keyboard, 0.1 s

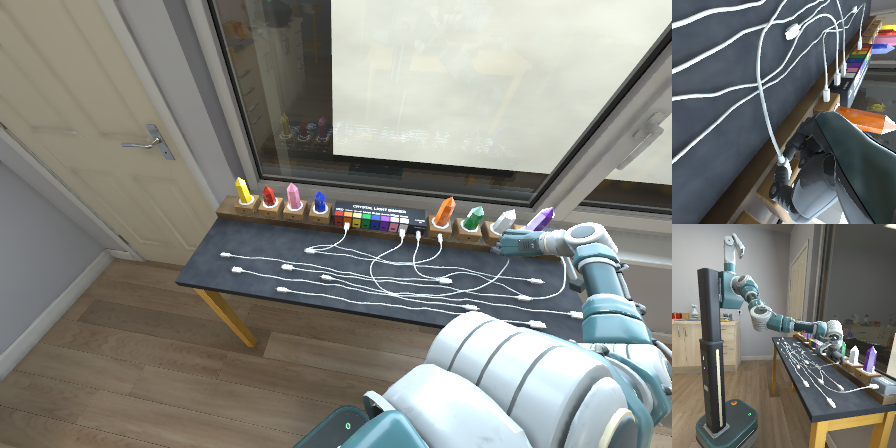R 532 623 455, 28 74 61, -96 26 13, 1, tips 19 35 106, 18 57 108, 7 45 63, -10 42 56, -22 42 51. Base. Head -35 48. Camera 693, 0 75 67, 100 0 0

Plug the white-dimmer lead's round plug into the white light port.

> f5 w1 x1
